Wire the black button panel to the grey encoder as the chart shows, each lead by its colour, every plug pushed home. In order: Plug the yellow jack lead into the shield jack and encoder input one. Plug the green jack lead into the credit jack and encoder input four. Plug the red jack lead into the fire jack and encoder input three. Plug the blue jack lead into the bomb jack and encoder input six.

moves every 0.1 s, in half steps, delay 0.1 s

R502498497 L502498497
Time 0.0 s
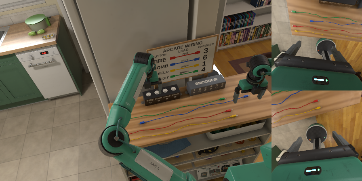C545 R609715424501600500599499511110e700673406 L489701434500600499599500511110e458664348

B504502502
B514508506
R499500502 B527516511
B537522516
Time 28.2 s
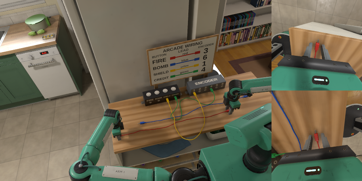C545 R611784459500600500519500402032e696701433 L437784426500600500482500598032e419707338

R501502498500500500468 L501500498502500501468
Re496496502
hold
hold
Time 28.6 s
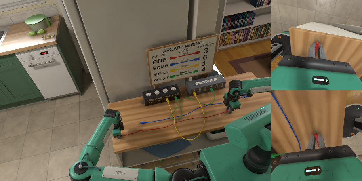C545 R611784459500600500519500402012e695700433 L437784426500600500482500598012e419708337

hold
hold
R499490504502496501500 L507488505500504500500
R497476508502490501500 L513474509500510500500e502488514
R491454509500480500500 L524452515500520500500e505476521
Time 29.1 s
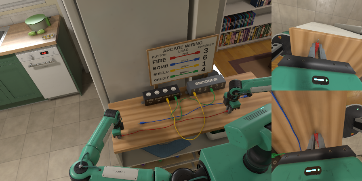C545 R610783460500600500521500402012e695699433 L438783427500600500485500599012e419707338

R486438512500468500500 L537434521500530500500e506474529
R480444520500458500500 L552438534500540500500
R472460529500450500500 L567458548500548500500
R468478534500448500500 L574480555499554502500
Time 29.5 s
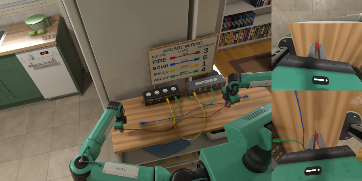C545 R606772463500600500545500411012e691695434 L447771433500600500510500600012e421701347

R467488536500448500500 L578492556500554500500
R471496533500448500500e460500521 L578496556501552498500e528480581
R468496531502446501500 L581496555500554500500
R467498533502446501500 L579496554502554501500
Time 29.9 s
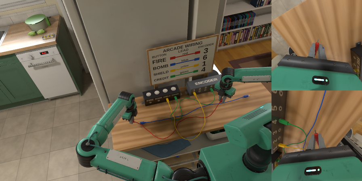C545 R599770472500600499577499436012e683695439 L463770446500600499548501587012e427697364

R468500534502446501500 L578498556503552500500
R468498534502448501500 L578498556501552498500
R468500534500448500500 L578498556500554500500e551494583
R470506538500448500500 L573504557500554500500e551496576
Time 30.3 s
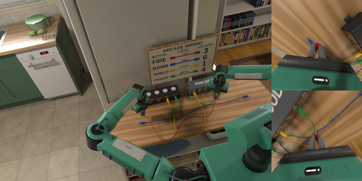C545 R592770479500600500596500471012e675698443 L480770458500600500579500561012e436696381

R473512542503448500500 L563510557500552500500
R478522541503454500500 L539522552502544501500
R484530540502462501500 L516532546502538501500
R491528530502472501500 L503530534501528498500
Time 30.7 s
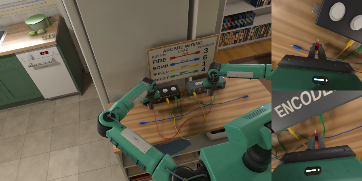C545 R586774489500600500600500507012e667702446 L491774470500600499596501529012e445699393

R496518519500482500500 L499520522501516498500
R500508507 L499508509502508501500
R502502501
R501498498
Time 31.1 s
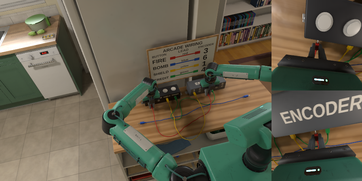C545 R585778493500600499598500518012e665704447 L490778475500600500598500518012e446701395

hold
hold
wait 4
R500498500 L500498500
R499498504 L500500503498500499500
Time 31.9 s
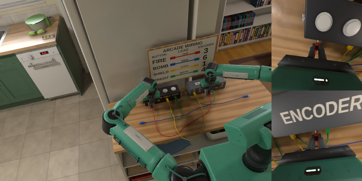C545 R585778493500600499598500518012e664704447 L490778475500600500598500518012e446701395

R498498506498498499500 L503500507
R499498509 L500498510
R499498509500500500500 L499498509
R500498510 L497498508
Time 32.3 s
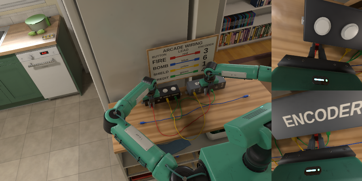C545 R584778495501600499598500519012e662705447 L490778477500600499598500518012e448701397

R499498509 L499498509
R499496512 L500498510
R498496513 L499498512
R498496513 L500498514
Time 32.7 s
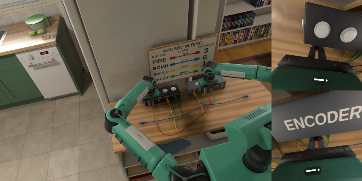C545 R584778497501600498598500519012e661705448 L490778479500600498598500518012e449702398

R498496513 L499498512
R498496516 L500498514
R497496518e486496502 L499498519
R497496518 L499498519
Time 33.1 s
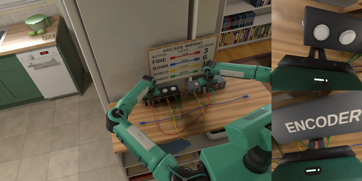C545 R584778498501600497598500519012e659706448 L489778480500600498598500518012e450703400

hold
R499496504 L501498506
R500496500 L502498501
R501496496 L502498497
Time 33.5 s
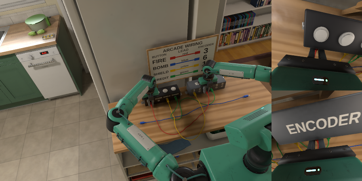C545 R584778499501600498598500519012e659705448 L489778480500600498598500518012e450703399

R502496494 L503498492
R502496494
L503498495
R502496497 L504498498
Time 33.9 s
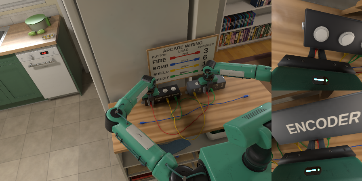C545 R584778499500600499598500519012e660705448 L489778480500600499598500518012e449702399

R501496498 L503498500
hold
hold
R501496498
R501496498500500500520 L502498497500500500520
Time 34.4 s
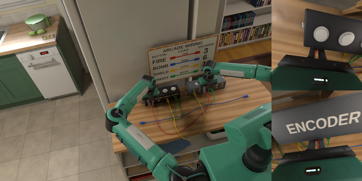C545 R584778499501600499598500519012e660705448 L489778480500600499598500518012e449702399

hold
R501498498
hold
R502498497 L501496498
R503488492502502501500 L502488494500498500500
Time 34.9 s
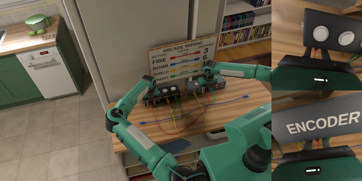C545 R584778499501600499598500519032e660705448 L490778480500600499598500518032e449702399

R504474483502506501500 L503476485502494501500
R514454470502514501500 L504458471502486501500e489476485
R525442461500522500500 L502444460502478501500e483466476
R548452468500536500500 L494452454501466498500e478472469
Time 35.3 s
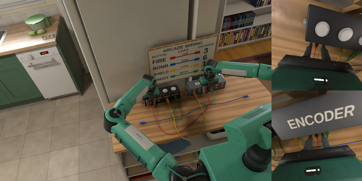C545 R585771495500600500599500511032e666699446 L490772476500600500597500525032e446697394

R568472477500548500500 L487468454501454498500
R579490485500552500500 L482484460500448500500
R582496492500552500500 L480492463499448502500
R583500493497552500500e557496475 L477498464498448499500
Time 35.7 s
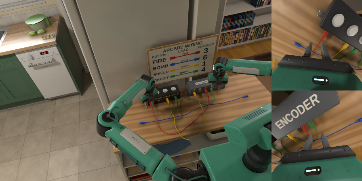C545 R600766490500600501597500476032e681697440 L487766467500600500583500556032e440694386

R585500492497552500500 L477502464498448499500
R583502490500552500500 L478504465500448500500
R585506492500552500500 L478506465500448500500
R583510493500552500500 L478508465500450500500
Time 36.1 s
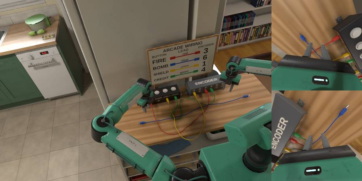C545 R618767489500600500580500440032e695697433 L482767460500600500554500584032e435694379

R582512495500552500500 L476512465500450500500e484500474
R582516492498552499500 L478516465500448500500
R580518491498552499500e543508467 L480516466500450500500
R572518492500546500500e535506471 L479516470500456500500
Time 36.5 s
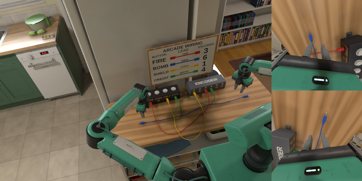C545 R636770488500600500551500414032e706699425 L477770452500600500519500598032e431695373

R558514495500538500500 L483514476500464500500
R541512495500526500500 L488510482500474500500
R525506496500516500500 L494506488500484500500
R514502498 L496504492
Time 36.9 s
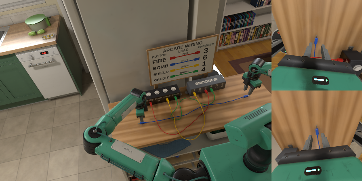C545 R647774487499600500528500404032e711700420 L474773448500600500494500600032e429696369

L498500496
hold
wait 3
L500498497
hold
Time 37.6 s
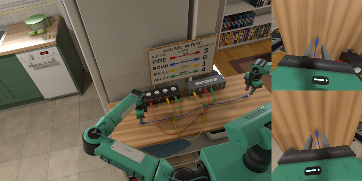C545 R648774487500600500526500403032e711700420 L473773448500600500493500600032e429696369

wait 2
R494506498500504500500 L501508498
R491518496500506500500 L504520498
R488532496501506498500 L504534498
R491542496501506498500 L504542498
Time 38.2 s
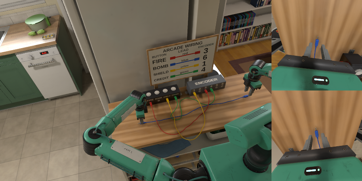C545 R646778486500600500523500403032e710702421 L474777448500600499493501600032e429698370

R495538497500504500500 L501536498
R500528497 L501526498
R501514498 L502514497
R501506498 L501506496
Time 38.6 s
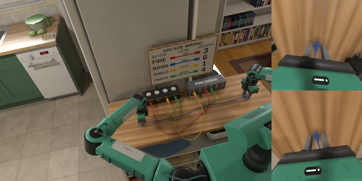C545 R646784486500600500521500402032e709704422 L474784448500600499493501600032e429700371

L500502497
hold
R501500498500500500468 L500500500500500500468
hold
hold
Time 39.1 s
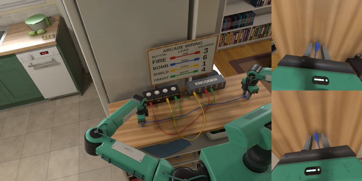C545 R646784486500600500521500402022e709704422 L474784448500600500493501600022e429700371

L500500497
hold
hold
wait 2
R498488499502496501500 L503490500500504500500e504492505
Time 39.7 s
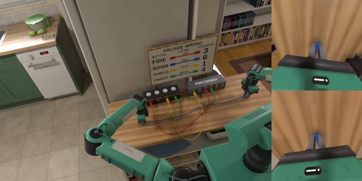C545 R646784486500600499521499402012e709704422 L474784448500600500493500600012e429700371

R493474500502490501500 L506476502500508500500e505486506
R487452498500480500500 L514454508502518501500e509482511
R481440499500468500500 L522442511502528501500e513478517
R472446502500458500500 L532448518500538500500
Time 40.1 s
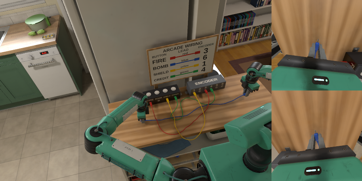C545 R643776487500600500535500406012e709701422 L477776449500600500506500600012e430696372

R463460503501452498500e473480520 L539458525498546499500
R458474504501448498500e467484526 L543476529500550500500
R458486504500448500500e467490526 L545488530500550500500
R459492503500448500500e471500523 L546494528500550500500
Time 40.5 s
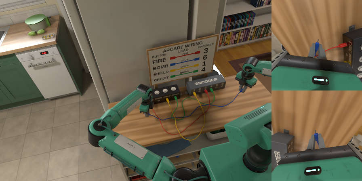C545 R635770488500600500568500426012e704698426 L486770456500600500541500591012e436694380

R460496504500448500500e467500526 L546496528500550500500
R459498503500448500500e468502524 L546498528500550500500
R458498504500448500500 L546498528500550500500
R458500504502448501500 L546500528501550498500
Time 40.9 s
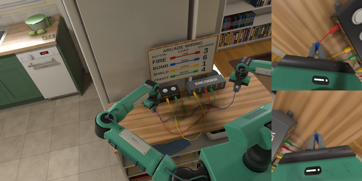C545 R626770489500600500591500459012e697698431 L496770462500600499572501569012e442694389

R459500505502448501500 L545500530503550500500
R460504511500448500500 L538506532502550501500
R464514516500450500500 L532514535500548500500
R473524525500456500500 L519524538500542500500
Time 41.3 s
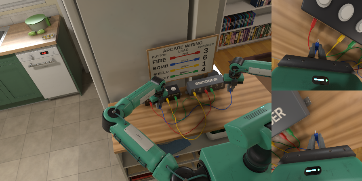C545 R617772492500600499600500496012e690700436 L504772470500600500593500538012e449697397

R481528530502464501500 L508530537500534500500e531516532
R489526526503474500500 L501526530502524501500e524516525
R494518518503484500500 L499518519502516501500e516514516
R500508507500492500500 L497508508e511512513
